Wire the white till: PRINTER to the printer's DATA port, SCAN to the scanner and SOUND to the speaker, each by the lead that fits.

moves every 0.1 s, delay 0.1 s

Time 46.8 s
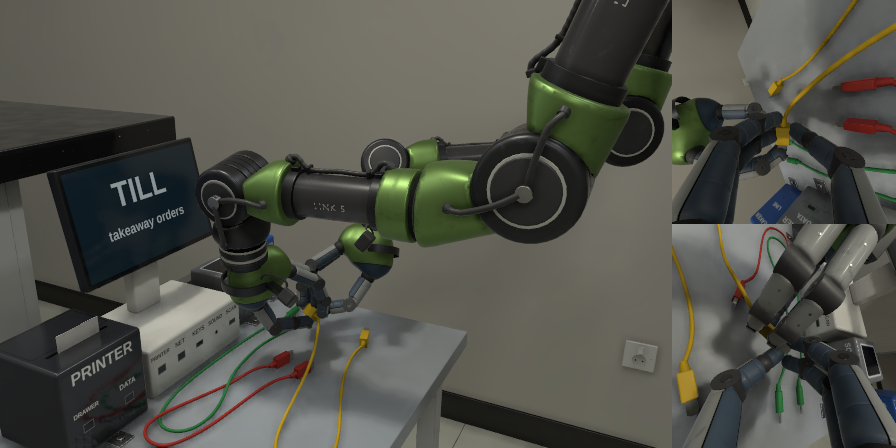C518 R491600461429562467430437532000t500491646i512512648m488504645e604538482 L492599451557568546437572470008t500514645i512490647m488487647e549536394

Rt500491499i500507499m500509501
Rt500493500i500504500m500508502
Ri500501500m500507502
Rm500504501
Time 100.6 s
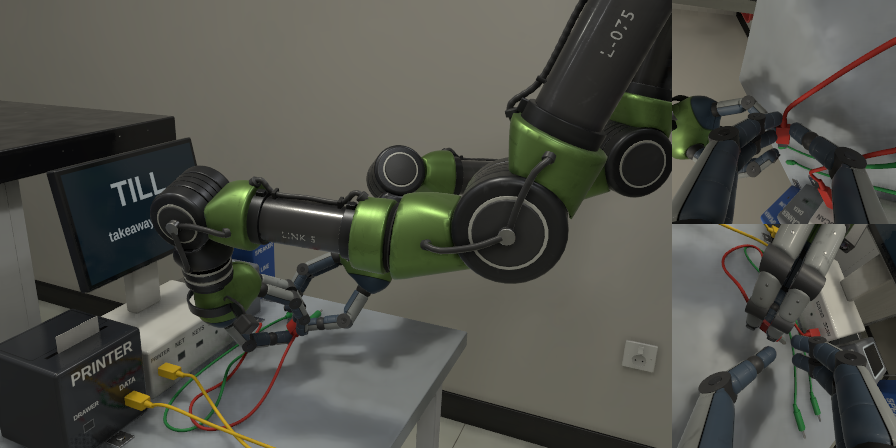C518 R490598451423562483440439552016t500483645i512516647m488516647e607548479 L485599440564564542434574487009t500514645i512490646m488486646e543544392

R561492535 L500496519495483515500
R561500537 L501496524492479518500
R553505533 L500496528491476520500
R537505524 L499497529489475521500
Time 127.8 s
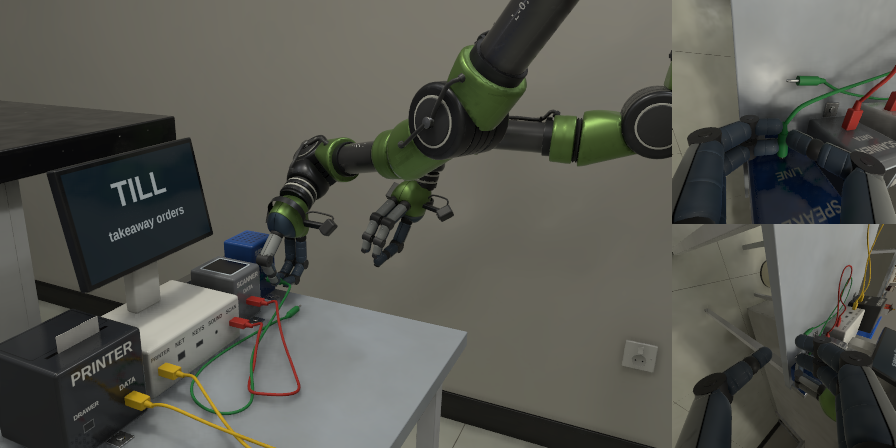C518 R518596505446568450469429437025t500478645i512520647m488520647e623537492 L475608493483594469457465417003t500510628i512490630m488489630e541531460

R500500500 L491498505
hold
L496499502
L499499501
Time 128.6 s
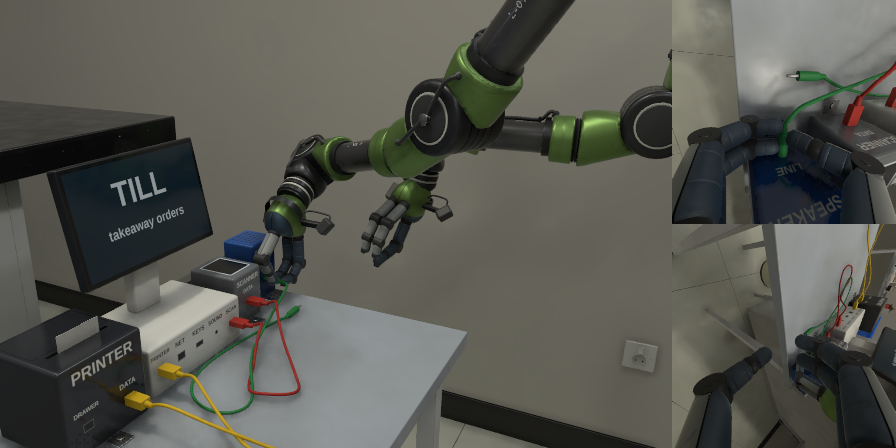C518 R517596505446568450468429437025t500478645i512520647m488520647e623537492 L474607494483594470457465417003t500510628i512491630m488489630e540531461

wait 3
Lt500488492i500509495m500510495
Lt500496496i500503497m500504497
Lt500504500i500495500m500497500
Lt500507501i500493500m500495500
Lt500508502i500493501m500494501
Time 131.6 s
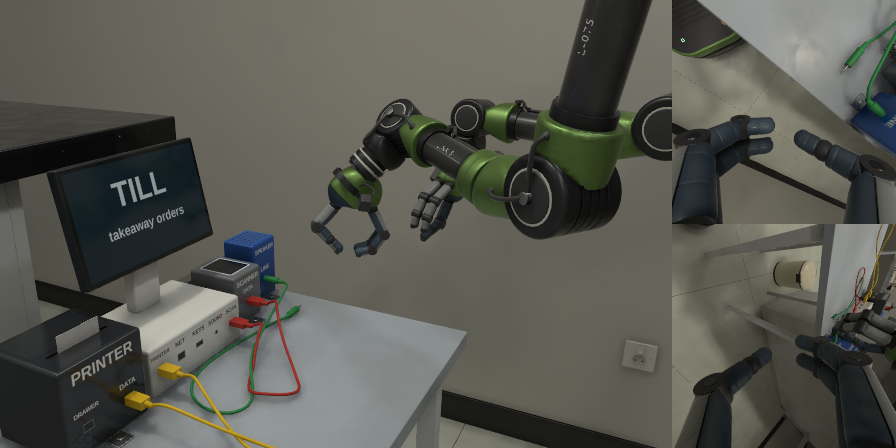C518 R542596538446568450469429437025t500478645i512520647m488520647e635540501 L507597505492600499400492495019t500519630i512483630m488482631e568549430

L531498511500528493500
L524498508500522494500
L515499505500514496500
L508499502
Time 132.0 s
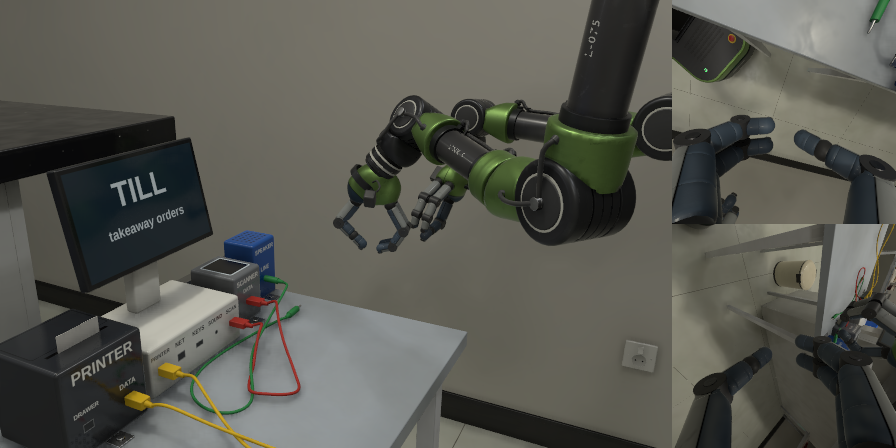C518 R542596538446568450468429437025t500478645i512520647m488520647e634540501 L517596508500600500404500527019t500519630i512483630m488482631e570549426

hold
hold
hold
B500500501
B498504510
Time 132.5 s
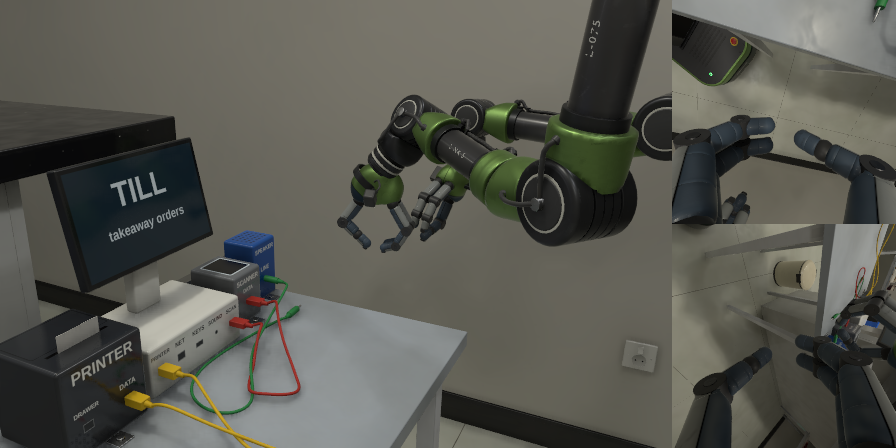C518 R542596538446568450468429437025t500478645i512520647m488520647e634540501 L517596509501600500404501529019t500519630i512483630m488482631e570549425

B496510527
B493516544
B491520555
B490521558
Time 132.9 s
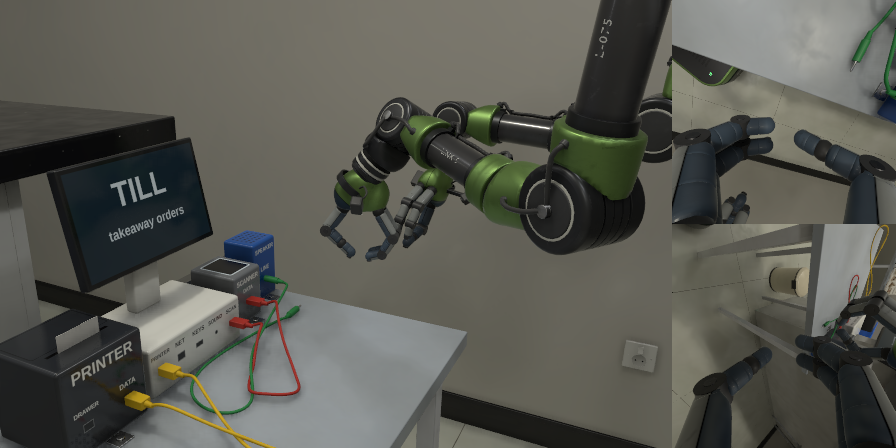C518 R530596525451568445475429434025t500478645i512520647m488520647e627540498 L508596494501600500402501520019t500519630i512483630m488482631e568549418

R500499497 B491519552
B493514539
B497507520
hold
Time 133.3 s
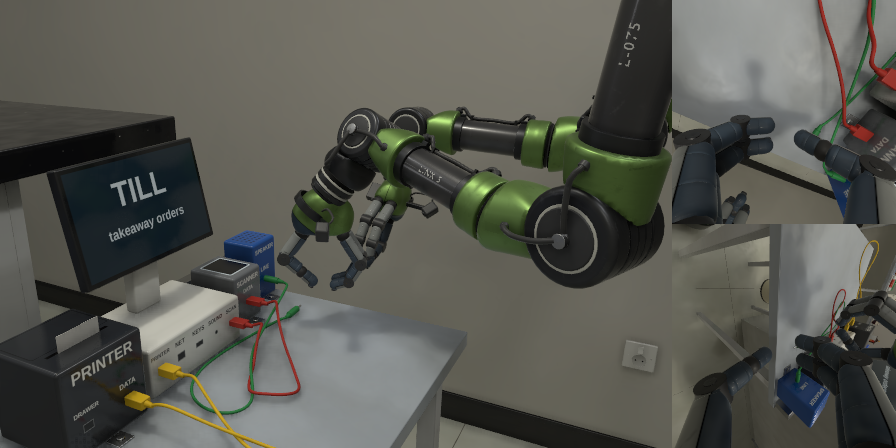C518 R512596501460569440484430431025t500478645i512520647m488520647e612540489 L495597467501600501400501506019t500519630i512483630m488482631e567549400

hold
hold
L500499498
hold
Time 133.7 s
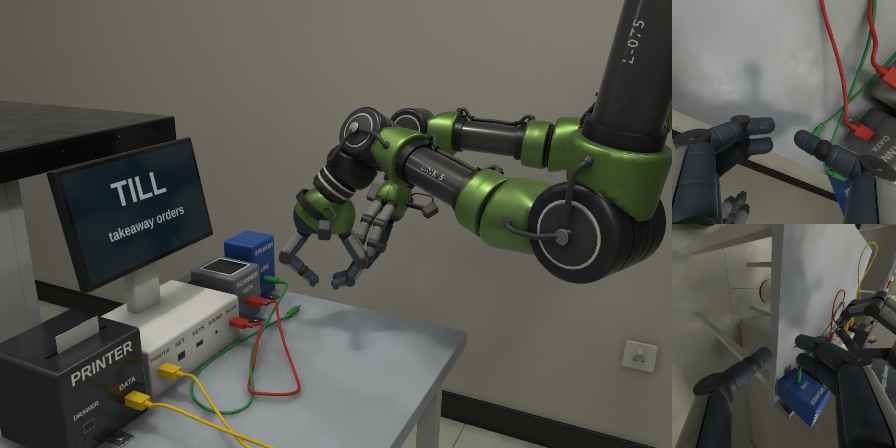C518 R513597503459568439484429431025t500478645i512520647m488520647e612540489 L496596469501600500400501506019t500519630i512483630m488482631e567549400

hold
hold
hold
hold
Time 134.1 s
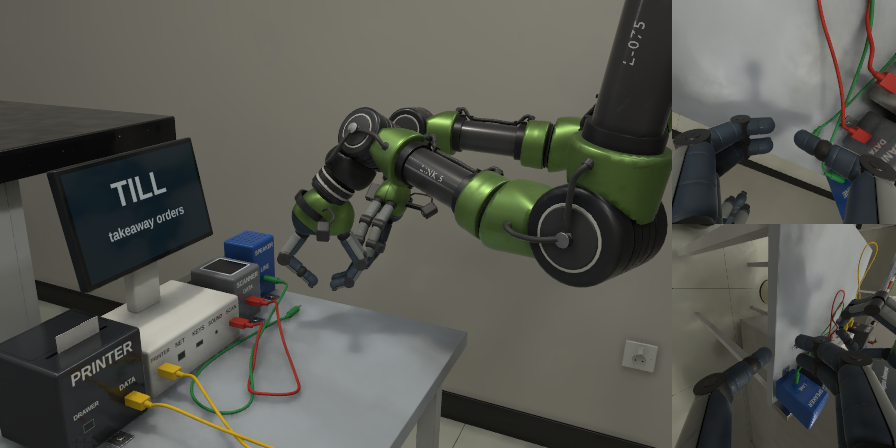C518 R513596502459568439484429431025t500478645i512520647m488520647e612540488 L496596468501600500400501506019t500519630i512483630m488482631e567549400

L508490500500505500500
L512483499501510500500
L506486505501517500500
L493499514501523500500
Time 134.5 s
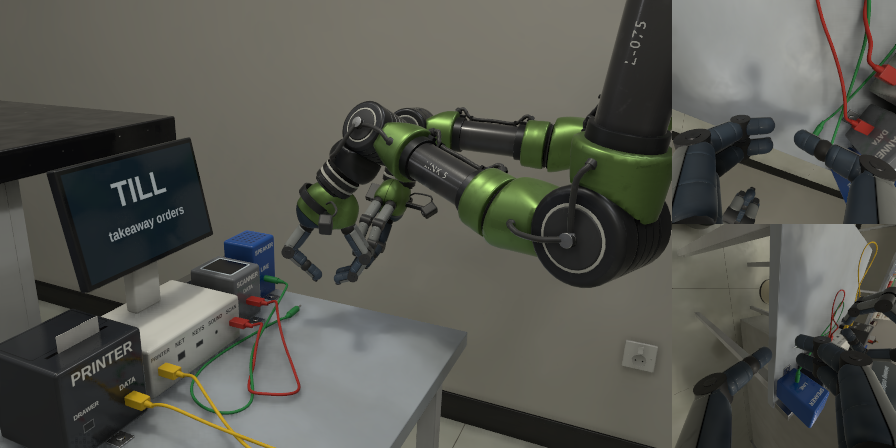C518 R513596503459568439484429431025t500478645i512520647m488520647e612540488 L498593469501600501401501515019t500519630i512483630m488482631e568549398

L474521523501527500500
L461539528502528500500
L459543526502525500500
L466537521502519501500
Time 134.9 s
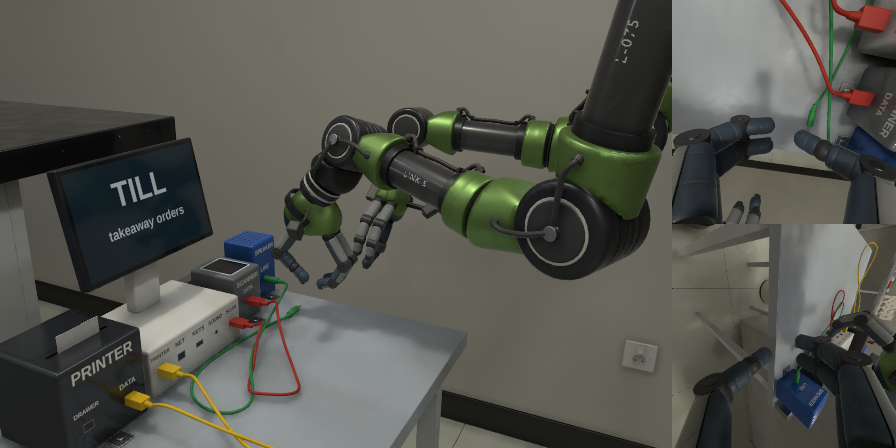C518 R513596503459568439484429431025t500478645i512520647m488520647e612540488 L490600476502600501409501541019t500518630i512483630m488482631e564549402

L479523512502512501500
L490511505
hold
L500500500
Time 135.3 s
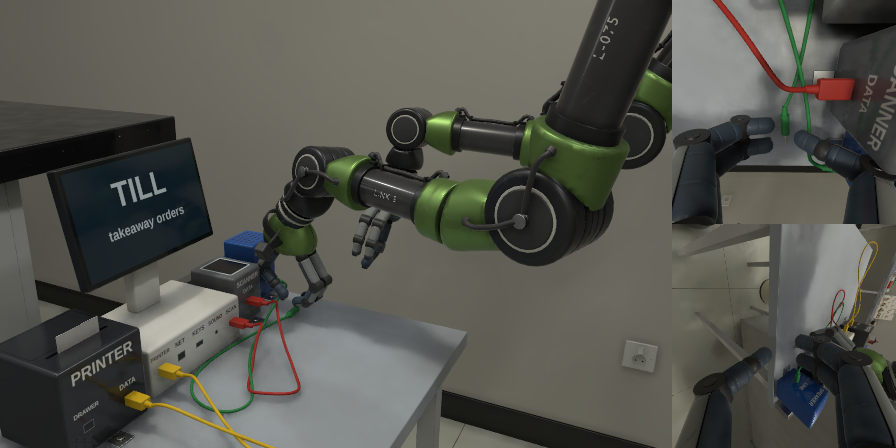C518 R513596503459568439484429431025t500478645i512520647m488520647e612540488 L483608480502600502415501553019t500518630i512483630m488482631e557547407

hold
hold
hold
hold
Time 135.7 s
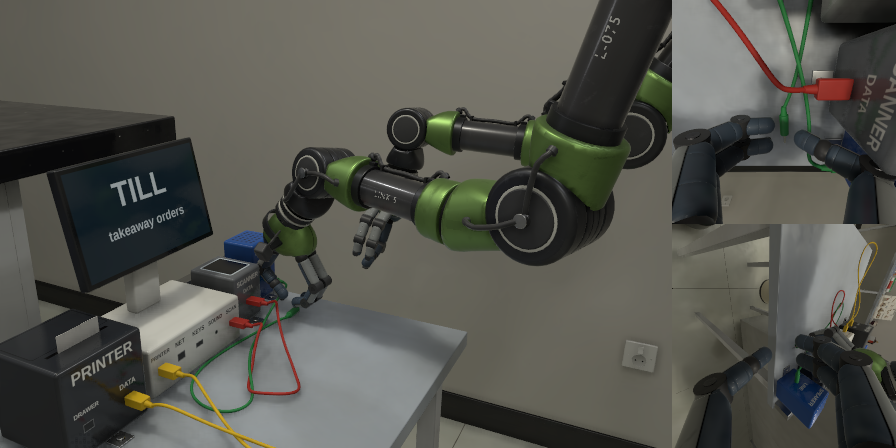C518 R513596503459568439484429431025t500478645i512520647m488520647e612540488 L482608480501600502415500553019t500518630i512483630m488482631e557547408

L501504499
L500509499500501500500
L500514499
L500517500
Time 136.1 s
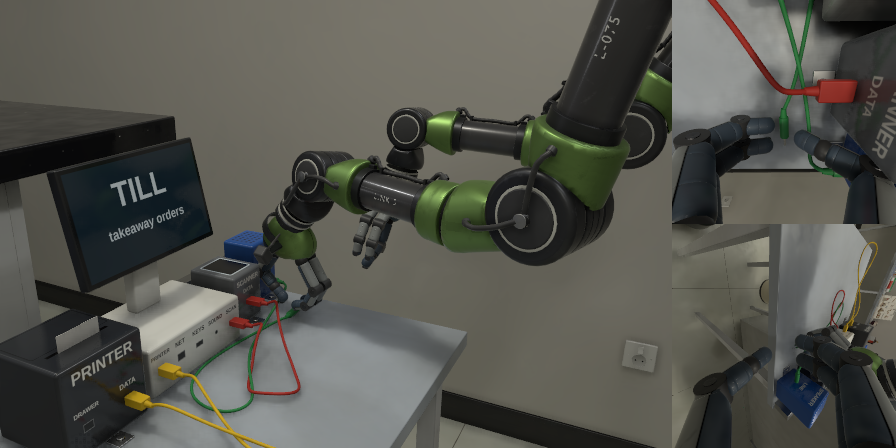C518 R513596503459568439484429431025t500478645i512520647m488520647e612540488 L482610480502600502416500554019t500518630i512483630m488482631e557547408

L500516500
L501513499
L501508499
Lt500501500
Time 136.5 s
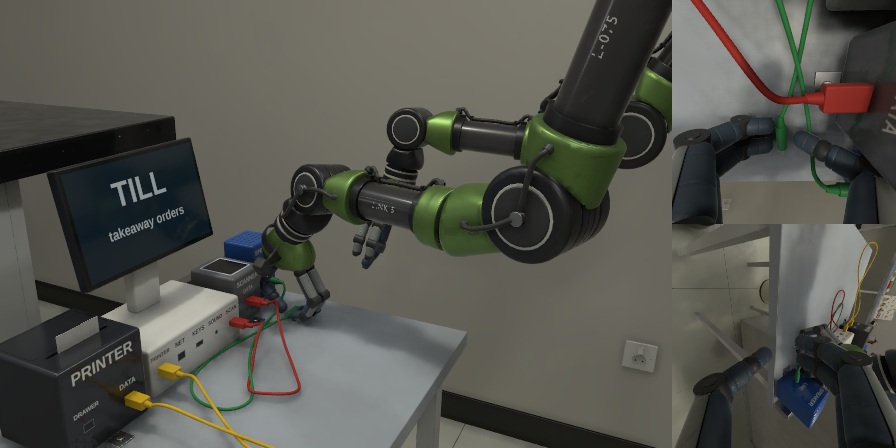C518 R513596503459568439484429431025t500478645i512520647m488520647e612540488 L482615480501600503416499554018t500517629i512483630m488482631e556547408

Lt500502501
hold
Lt500502502
Li500499501
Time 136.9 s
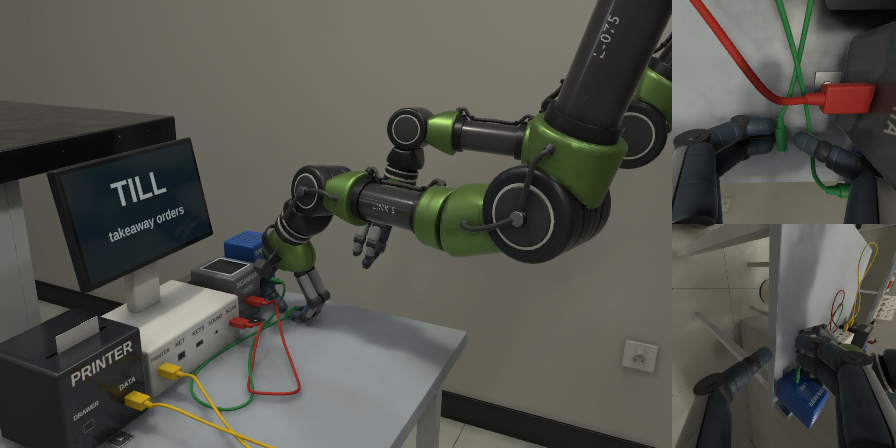C518 R513596503459568439484429431025t500478645i512520647m488520647e612540488 L482615480501600503416499554018t500518628i512483630m488483631e556547408

Lt500503503
hold
Lt500497502i500504501m500505500
hold
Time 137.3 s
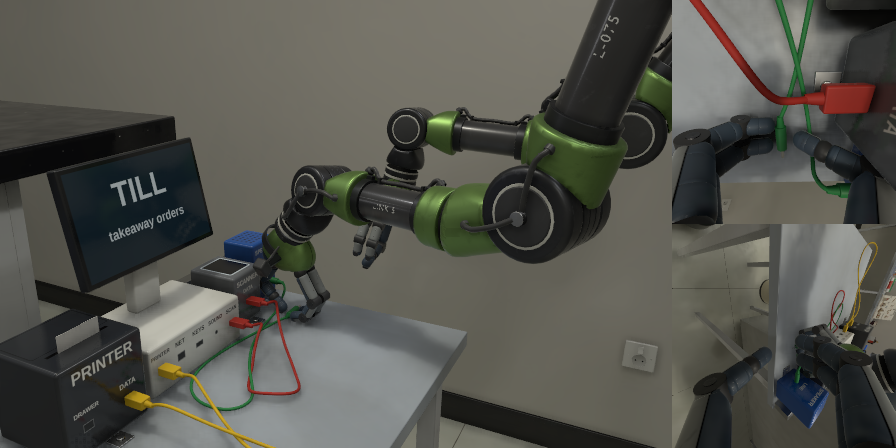C518 R513596503459568439484429431025t500478645i512520647m488520647e612540488 L482615480501600503416499554018t500517628i512483630m488483631e556547408

Lt500496501i500505500m500505500
Lt500496501i500505500m500505500
Lt500496501i500505500m500505500
Lt500501501i500500501m500505500
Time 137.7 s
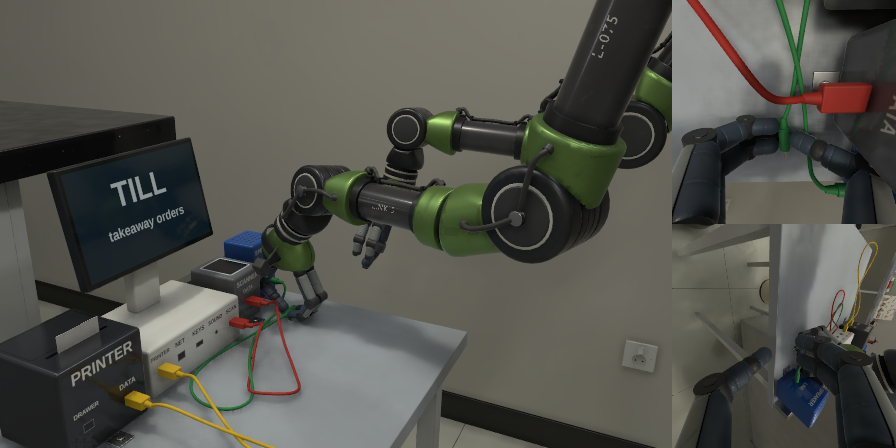C518 R513596503459568439484429431025t500478645i512520647m488520647e612540488 L482615481501600503416499554007t500513629i512488631m488489631e556547408

Lt500501501i500501500m500501500
Lt500497499i500503498m500502498
Lt500494498i500505498m500504497
Lt500492496i500506497m500506496
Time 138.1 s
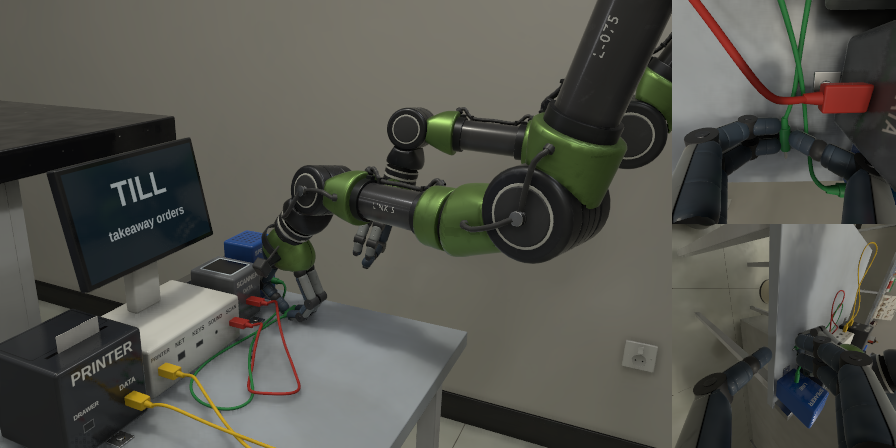C518 R513596503459568439484429431025t500478645i512520647m488520647e612540488 L482615480501600503416499554006t500513628i512489630m488490631e556547408

Lt500493497m500505497
hold
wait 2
L503501498
L503498498
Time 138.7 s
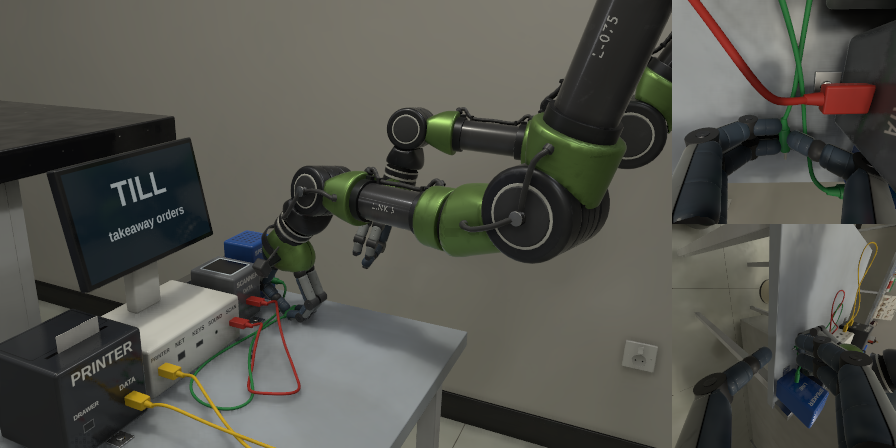C518 R513596503459568439484429431025t500478645i512520647m488520647e612540488 L482615480501600503416499554004t500511627i512489630m488491630e556547408

L502490498499499500500
L503480498499497499500
L507465494499491498500t500497499i500504499m500503499
L515454488498485496500
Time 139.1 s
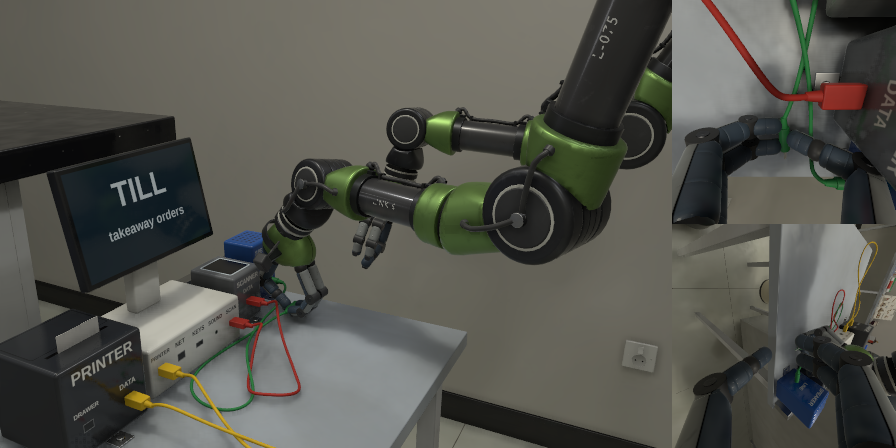C518 R513596503459568439484429431025t500478645i512520647m488520647e612540488 L483610480502600502414501551004t500511628i512489630m488491630e557547408

L527447479498479495500t500496498i500504498m500504498
L536444471497474493500t500495497i500505497
L543444464498471492500t500494497m500505497
L546444462498470491500
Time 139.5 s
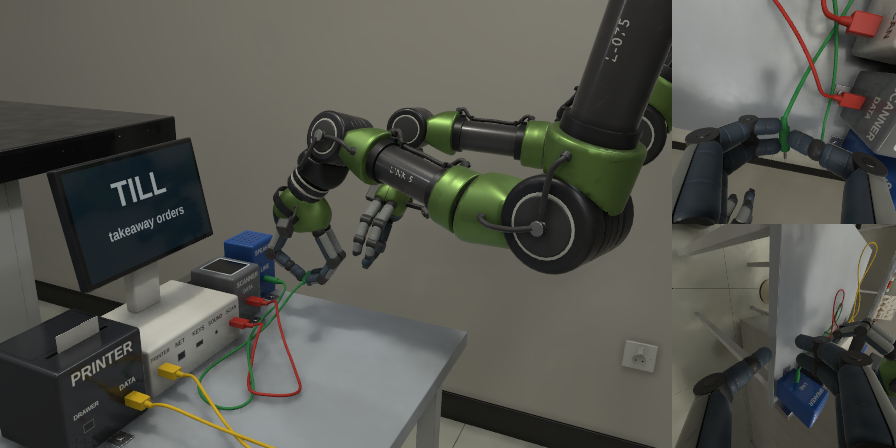C518 R513596503459568439484429431025t500478645i512520647m488520647e612540488 L491595473507600501405506531004t500511628i512489631m488491630e561548404

L547445461499470491500i500506497m500506497
L545447459499470491500t500494497
L533457452500470491500
L518469444500470491500
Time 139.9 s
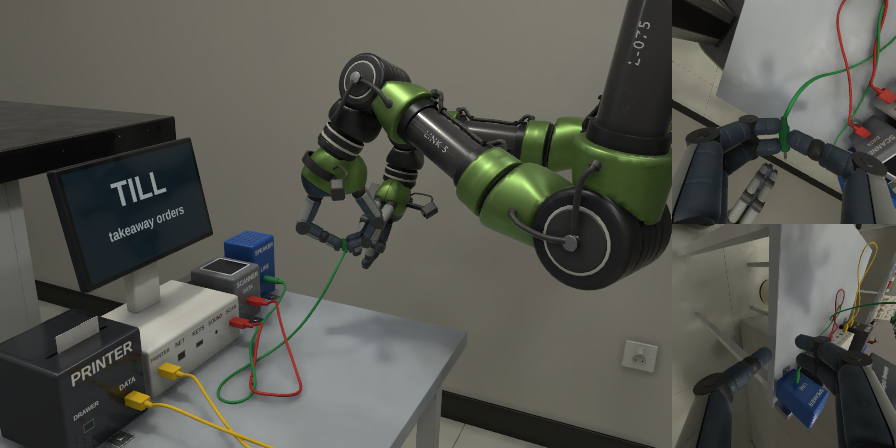C518 R513596503459568439484429431025t500478645i512520647m488520647e612540488 L507575459516599506402516494004t500511628i512490630m488491630e568550396

L498485439501470491500
L483500440502470491500
L468519456502470491500
L458535475503470492500
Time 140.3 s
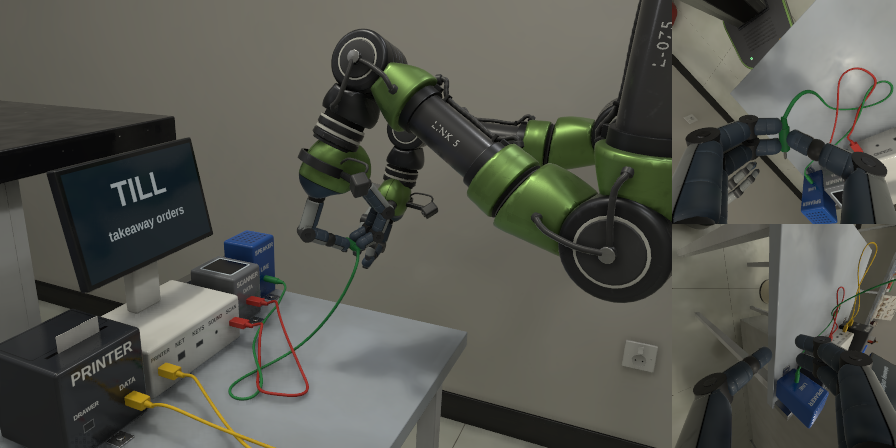C518 R513596502459568439484429431025t500478645i512520647m488520647e612540488 L504574441523596515411527463004t500511628i512490630m488491630e571550393

L450547493503470493500
L447554503504470494500
L446557508505470495500
L447557510505471495500
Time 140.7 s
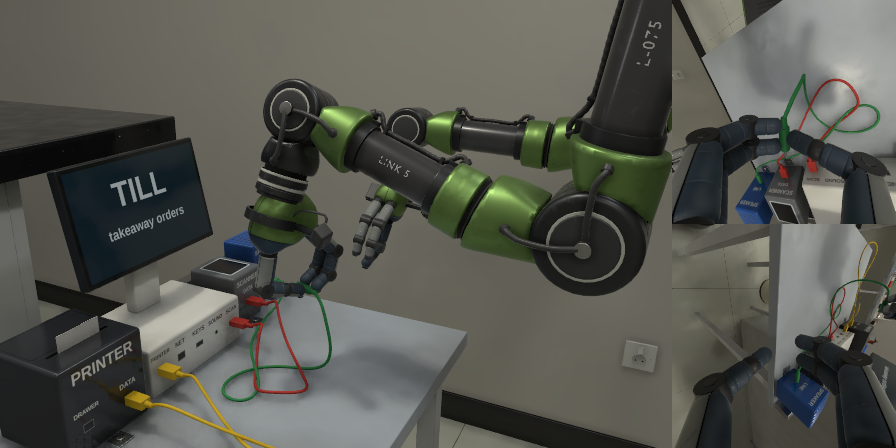C518 R513596503459568439484429431025t500478645i512520647m488520647e612540488 L487590440524593527431536437004t500511628i512490630m488491630e561549397

L450550510505475497500
L456541510504480498500
L467527510503487499500
L478516508
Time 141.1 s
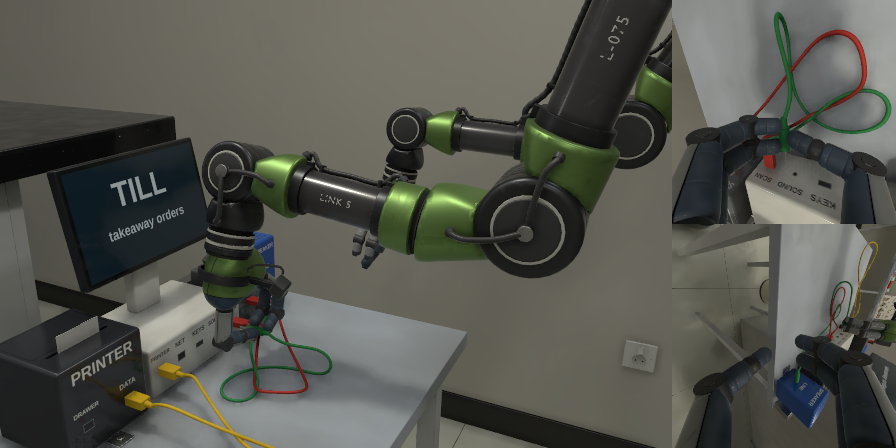C518 R513596502459568439484429431025t500478645i512520647m488520647e612540488 L473604443520591537448542425004t500511628i512490630m488491630e551547401

L488507506
Lt500495497i500505498m500504498
Lt500496498i500504498m500503498
L501499500500500501500
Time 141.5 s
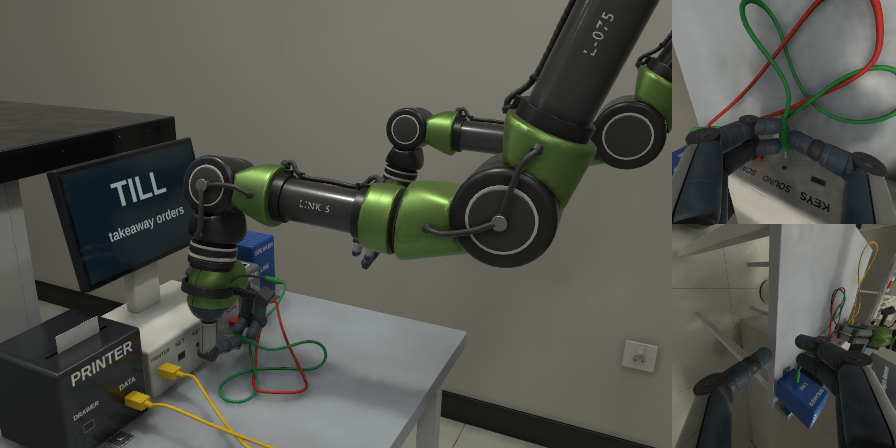C518 R513596502459568439484429431025t500478645i512520647m488520647e612540488 L468607445519590538452542424004t500511628i512489631m488491630e546545403

hold
hold
L499499501501502502500
L497499502501504503500
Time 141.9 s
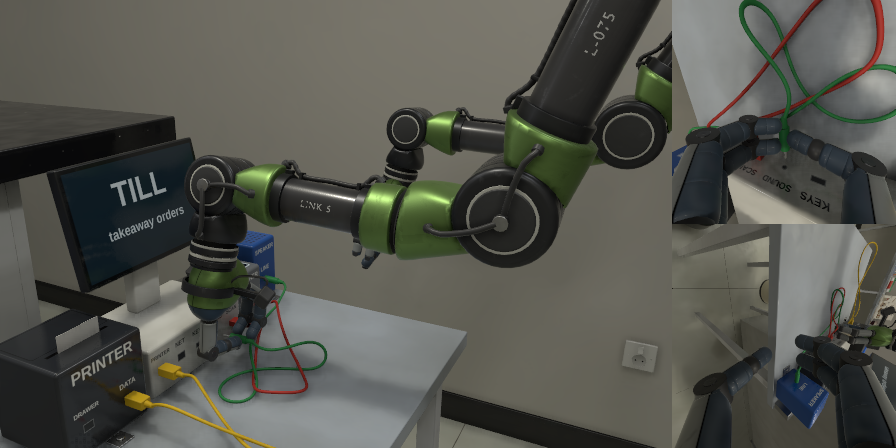C518 R513596502459568439484429431025t500478645i512520647m488520647e612540488 L468607445518591538451542424004t500511628i512489631m488491630e546545403

L495499502
L495499502
L496499502
L496499502
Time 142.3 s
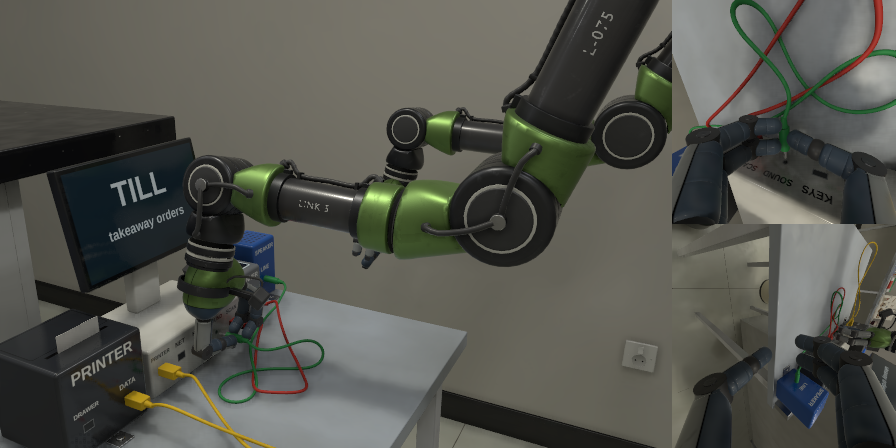C518 R513596502459568439484429431025t500478645i512520647m488520647e612540488 L466607446518591538448542426004t500511629i512489631m488491630e545545403

L497499502
L497499502
L497498502
L497498502
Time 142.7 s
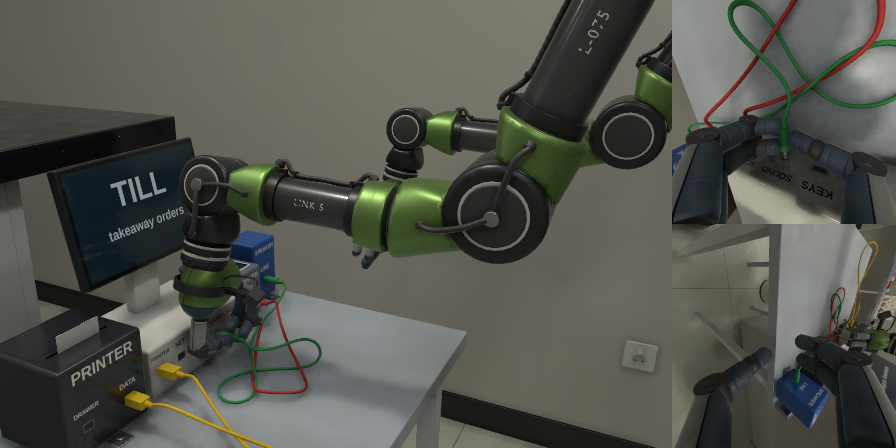C518 R513596502459568439484429431025t500478645i512520647m488520647e612540488 L465607446518591538448542426004t500511628i512489631m488491630e544544404

hold
Lt500495497m500504498
Lt500494497i500505498m500505498
Lt500494496i500506497
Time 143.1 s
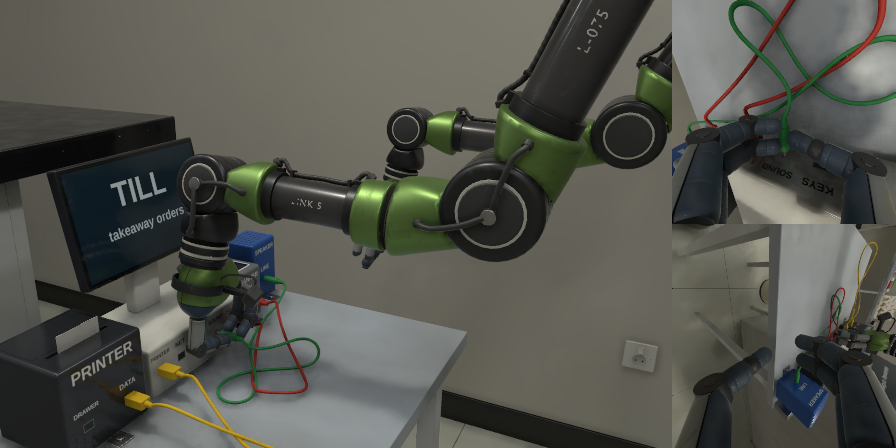C518 R513596502459568439484429431025t500478645i512520647m488520647e612540488 L464607447518591538448542426004t500511628i512489631m488491630e543544404

hold
hold
Lt500491495i500508496m500508496
Lt500491495i500509495m500509495
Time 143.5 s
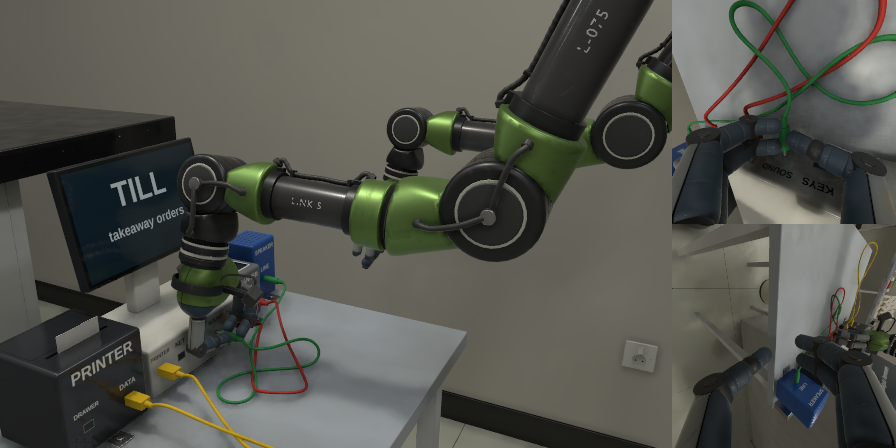C518 R513596502459568439484429431025t500478645i512520647m488520647e612540488 L464607447518591538448542426003t500510627i512489631m488491630e543544404

L499499501
L498499502i500510494
L497498502
L496498502
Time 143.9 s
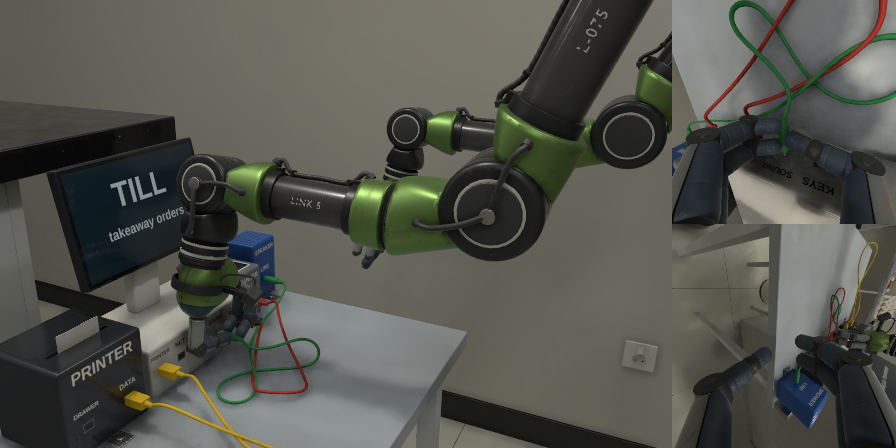C518 R513596502459568439484429431025t500478645i512520647m488520647e612540488 L464607447518591538448542426002t500509627i512489631m488491630e543544404

hold
hold
hold
L500499501t500494497i500508496m500507496
L500500500t500498499i500503499m500503499
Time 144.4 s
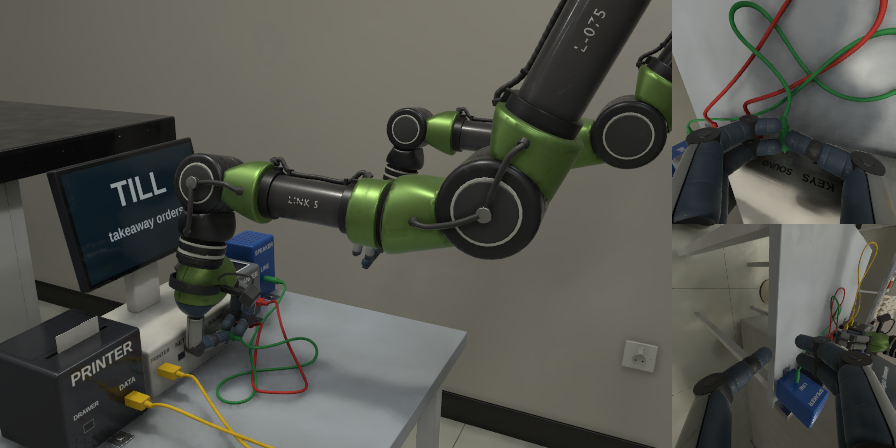C518 R513596502459568439484429431025t500478645i512520647m488520647e612540488 L463607447518591538448542426002t500509627i512489631m488491631e542543404

Lt500501500i500499500m500499500
L501500500t500502500i500498500m500498500
L502500500499497499500t500503500i500497500m500497500
L504501499499493499500t500504500i500496500m500496500
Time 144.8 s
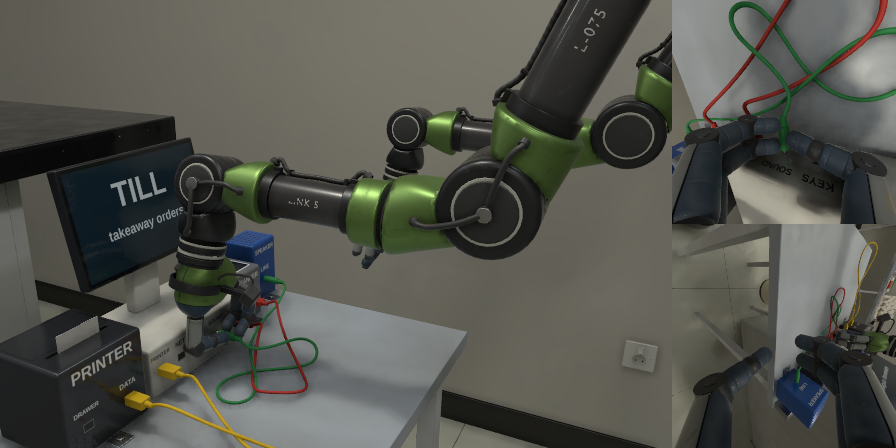C518 R513596502459568439484429431025t500478645i512520647m488520647e612540488 L463607447517591538448542426006t500511627i512487631m488489631e542544404

L505502499499490498500
L505502498499489498500
L504500499499492498500t500501501i500499499m500497500
L503500499t500502501
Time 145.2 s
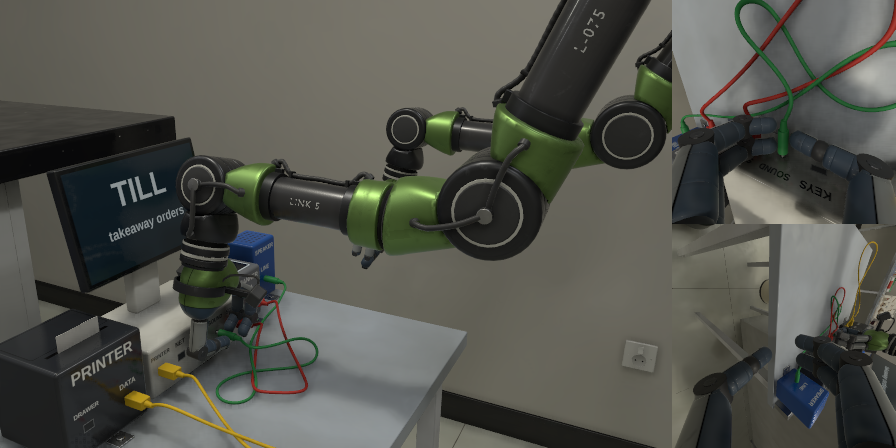C518 R513596503459568439484429431025t500478645i512520647m488520647e612540488 L464608447516591539455542421012t500514627i512484631m488486631e543544404

Lt500502502
hold
Lt500501501
hold
Lt500495500i500505500m500505499
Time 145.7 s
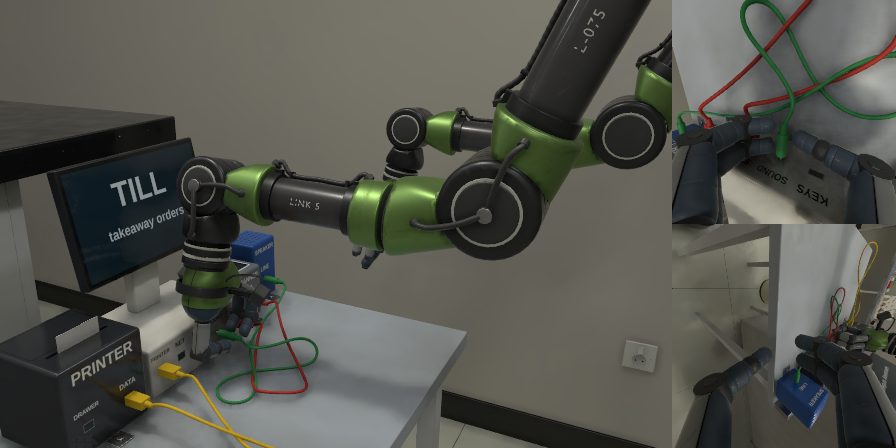C518 R513596502459568439484429431025t500478645i512520647m488520647e612540488 L464608447515591539459542419016t500517629i512484630m488484631e542544404

hold
Li500505500m500505500
Lt500495500i500505500m500500501
Lt500501500i500505500
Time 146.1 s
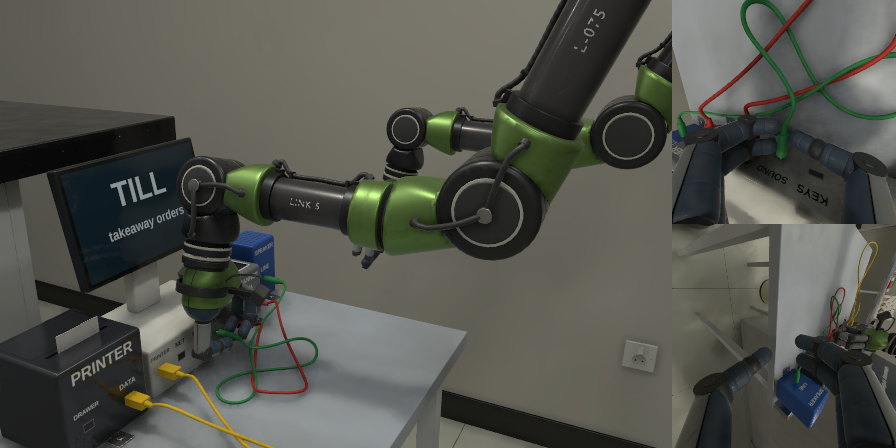C518 R513596502459568439484429431025t500478645i512520647m488520647e612540488 L464608447515591539459542419008t500513629i512489631m488487631e542544404

Lt500498499i500502499m500503499
Lt500492494i500506496m500508496
Lt500486491i500509494m500512494
L500499500t500485490i500511494m500512493
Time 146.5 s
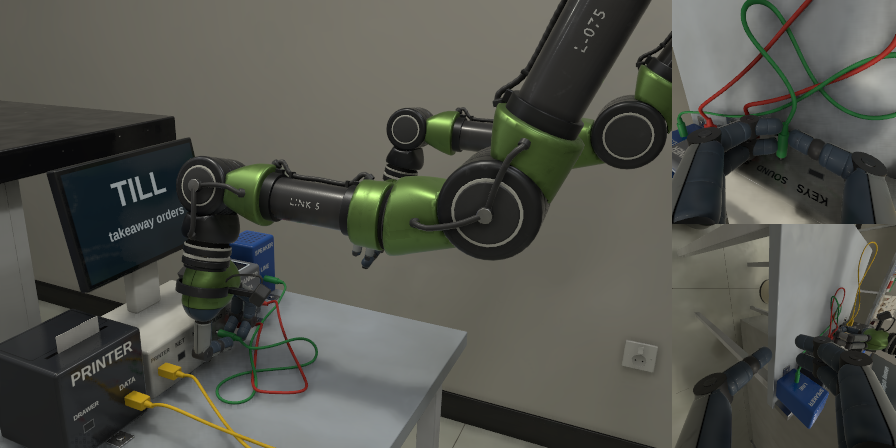C518 R513596502459568439484429431025t500478645i512520647m488520647e612540488 L464608447515591539459542419005t500511629i512490630m488488631e542544404

L498498501499501499500
L495497502499501498500
L493497504
L492497505
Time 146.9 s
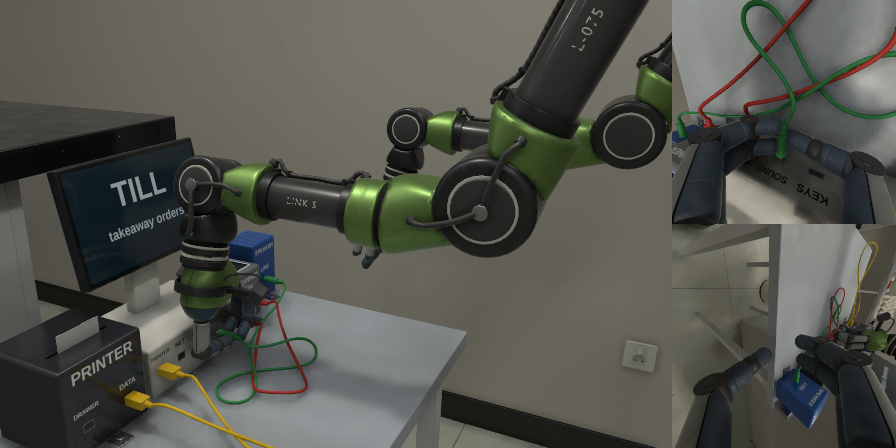C518 R513596502459568439484429431025t500478645i512520647m488520647e612540488 L464608447517591538459542419004t500510628i512490630m488488631e541543405

L491497505
L491497505
hold
L496498502
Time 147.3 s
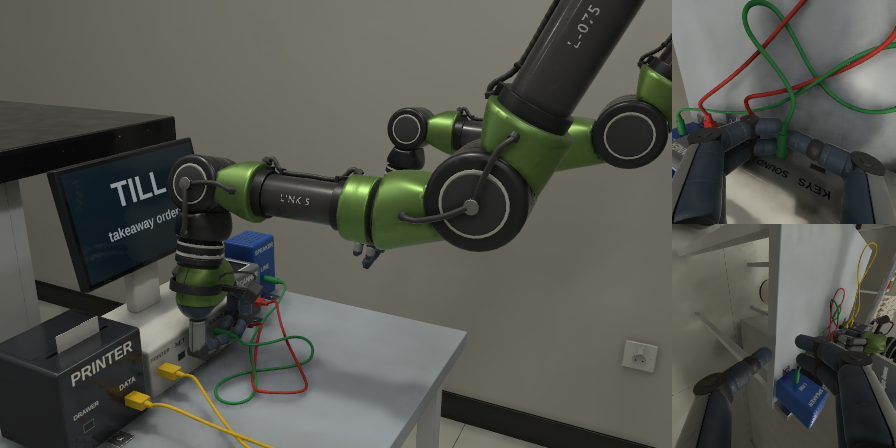C518 R513596502459568439484429431025t500478645i512520647m488520647e611540488 L463608447518591538459542419004t500510628i512490630m488488631e539542406

L499498501
L501498500
L503498499
L503498499
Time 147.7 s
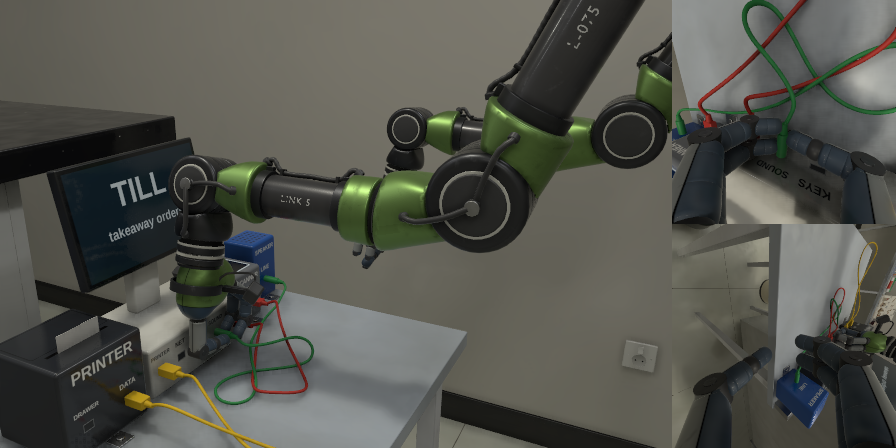C518 R513596502459568439484429431025t500478645i512520647m488520647e611540488 L463608447517591538459542419004t500510628i512490630m488488631e539542406

L503498499
hold
hold
hold
hold
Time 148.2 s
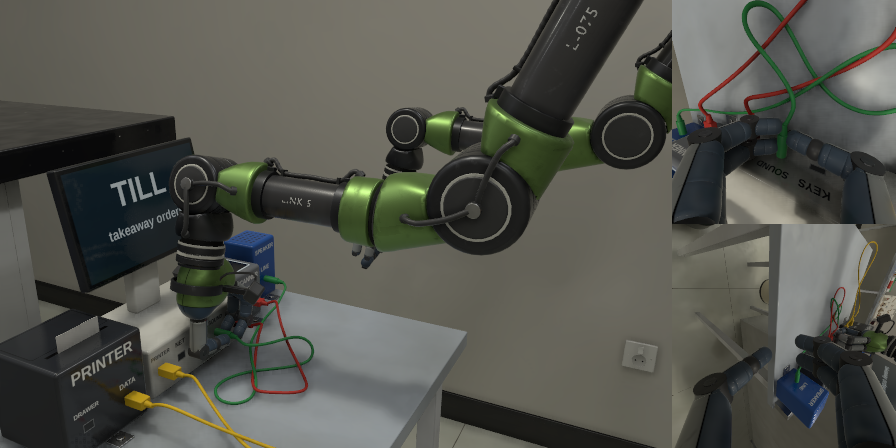C518 R513596503459568439484429431025t500478645i512520647m488520647e612540488 L463608447517591538459542419004t500510628i512490630m488488631e540543406

Lt500489492i500509494m500510494
Lt500496497i500503497m500504497
Lt500504500i500496499m500497499
Lt500507502i500493501m500495500
Lt500508502i500493501m500495500
hold
Lt500502500i500498500m500499500
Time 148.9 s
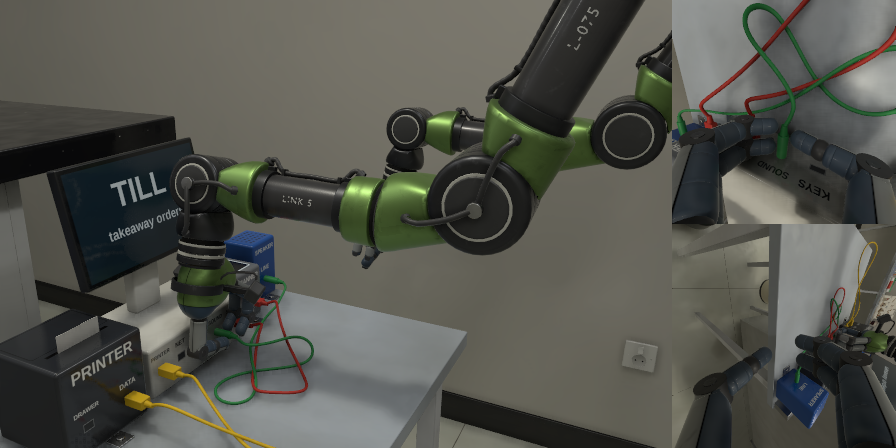C518 R513596502459568439484429431025t500478645i512520647m488520647e612540488 L464607447517591538459542419015t500516629i512485630m488484630e540543405

hold
hold
Lt500499500
hold
hold
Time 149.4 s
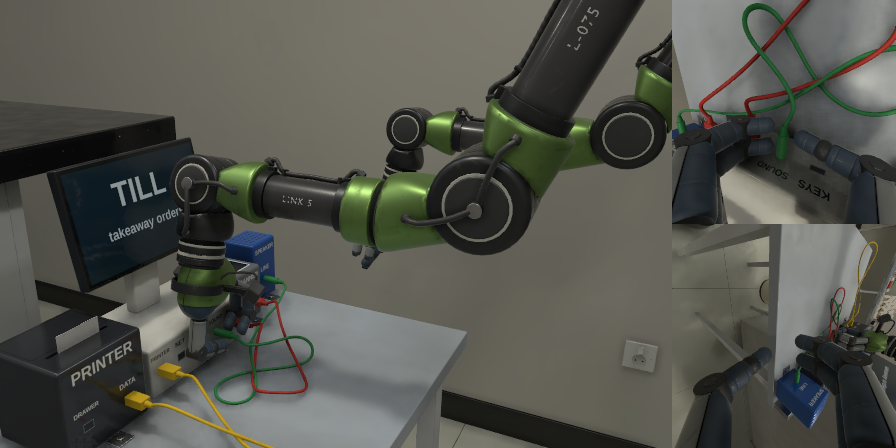C518 R513596502459568439484429431025t500478645i512520647m488520647e612540488 L463607447517591538459542419018t500518630i512483630m488483631e540543405

L502494497t500509500i500491500m500491500
L503488493500500501500t500511500i500489500m500489500
L510477485501500503500
L521469477503500506500
L537463470505500510500
